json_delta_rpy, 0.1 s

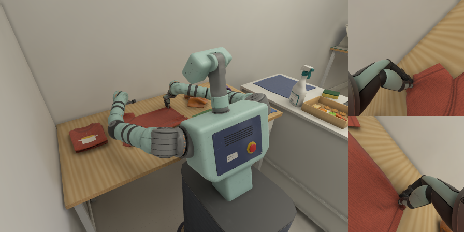R 716 -69 799, 0 -1 -100, 100 9 0, 0, tips 13 32 105, 18 42 105, 3 38 105. L 771 249 812, 5 1 -100, -99 -9 -6, 0, tips 12 -34 105, 18 -40 105, 4 -40 106. Base. Camera -401 466 1523, 74 -39 -55, -48 -87 -4

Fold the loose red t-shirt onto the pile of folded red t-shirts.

{"right": {"position": {"x": -1.7, "y": 0.2, "z": 3.3}, "rotation": {"roll": 0.1, "pitch": -0.5, "yaw": 0.0}}, "left": {"position": {"x": -5.7, "y": -0.3, "z": 7.8}, "rotation": {"roll": 0.1, "pitch": -0.5, "yaw": 0.0}}}
